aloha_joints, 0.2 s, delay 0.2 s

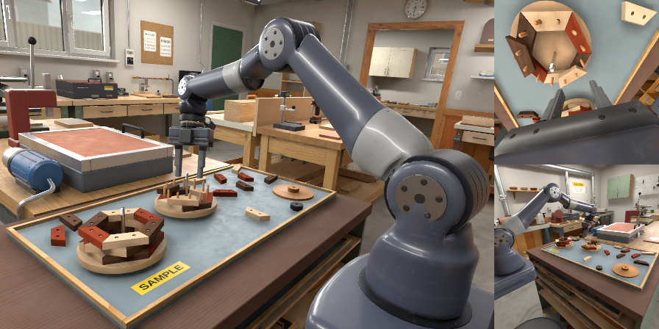R joints 8 62 42 10 88 -126, 639 -36 1014, -18 21 -96, -89 -46 7, 51. Torso joints 585. Base. Camera -10 536 1286, 60 -75 -27, -77 -64 7
[0.132, 1.075, 0.740, 0.181, 1.542, -2.195, 0.46, 0.585, 0.000, 0.000, 0.000]

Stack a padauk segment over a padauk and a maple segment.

[0.205, 1.099, 0.638, 0.126, 1.578, -1.955, 0.46, 0.585, 0.000, 0.000, 0.000]
